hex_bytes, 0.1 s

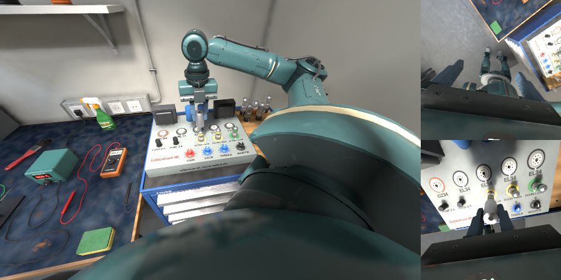R -38 284 408, 0 100 0, 98 0 18, 28. L -343 -33 25, 0 100 0, 65 0 76, 110. Base. Head -49 44. Camera 458, 0 70 71, 100 0 0

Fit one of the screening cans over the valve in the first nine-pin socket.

8017FD866800800800FF9800800800800800800000800800800800800
